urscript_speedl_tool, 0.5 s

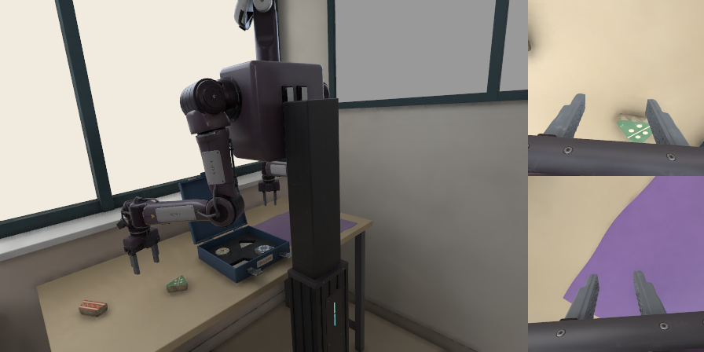R -3 504 1489, 0 100 0, 100 0 -6, 41. L -451 512 931, 1 100 1, 50 -1 87, 72. Base. Camera 612, -2 23 97, 100 7 0

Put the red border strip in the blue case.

speedl(in_tool([0.000, -0.001, 0.000, 0.00, 0.00, 0.00]), a=5) # right
rq_move(160) # right
speedl(in_tool([0.108, -0.216, 0.015, 0.00, 0.00, -0.25]), a=5) # left
rq_move(96) # left
set_base([0.000, 0.000, 0.000])
